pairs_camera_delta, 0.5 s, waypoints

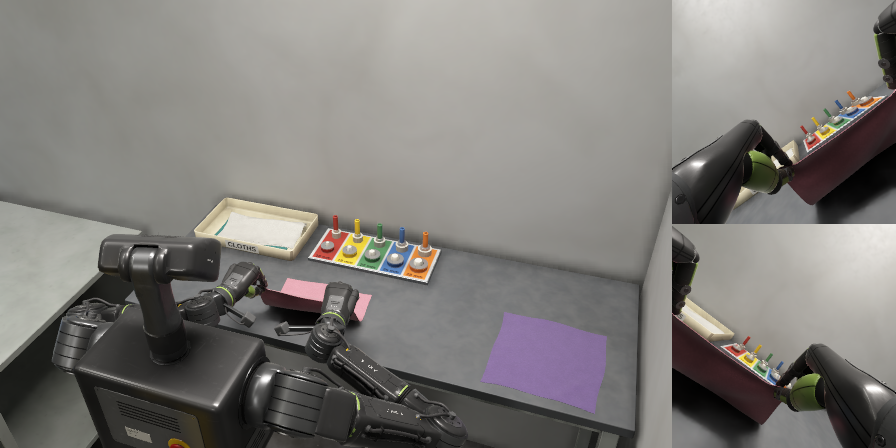R 9 187 1580, 18 21 96, 13 -97 19, 0, tips 16 40 125, 17 53 126, 7 45 63, -10 43 56, -22 42 51. L -182 151 1648, 36 24 90, -31 94 -13, 0, tips 14 -36 124, 17 -47 124, 7 -45 63, -10 -43 56, -22 -42 51. Base. Camera 1172, -5 -82 -57

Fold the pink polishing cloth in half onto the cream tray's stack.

R: position x=+12 y=-61 z=+3 rotation rx=-6.4 ry=-0.6 rz=+1.3 thumb thumb_x=+1 thumb_y=+17 thumb_z=-6 index index_x=+2 index_y=-18 index_z=-7 middle middle_x=+0 middle_y=+0 middle_z=+0 ring ring_x=-1 ring_y=+0 ring_z=+0 little little_x=+0 little_y=+0 little_z=+0 | L: position x=+14 y=-61 z=+1 rotation rx=-5.4 ry=-1.7 rz=+2.9 thumb thumb_x=+2 thumb_y=-16 thumb_z=-5 index index_x=+3 index_y=+14 index_z=-7 middle middle_x=+0 middle_y=+0 middle_z=+0 ring ring_x=+0 ring_y=+0 ring_z=+0 little little_x=+0 little_y=+0 little_z=+0 | base forward=+0 left=+0 turn_left=+0.0
